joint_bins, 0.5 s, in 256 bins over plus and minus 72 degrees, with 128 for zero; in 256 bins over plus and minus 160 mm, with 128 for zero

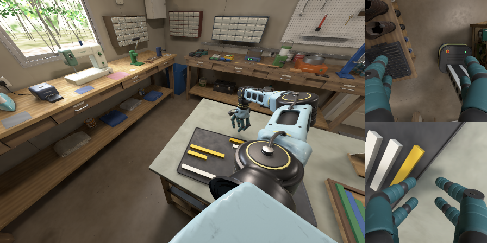R joints 75 98 -100 60 103 -82 -10, 216 -695 81, -19 11 -97, 84 -49 -22, 28, tips 19 -22 131, 19 22 132, -19 22 131, -19 -22 131. L joints 71 82 -46 108 -84 114 -64, 393 411 303, 0 0 -100, 0 -100 0, 112, tips 19 66 131, 19 -66 131, -19 -66 131, -19 66 131. Torso joints 728. Base. Head -47 42. Camera 109 -61 615, 50 -55 -67, -73 -68 0

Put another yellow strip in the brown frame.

128 134 130 144 125 130 143 64 128 128 128 128 128 128 128 128 128 128 128 128 128 128 128 128 128 128 128 255 128 128 128 128 128 128 128 128 128 128 128 128 128 128 128 129 128 128
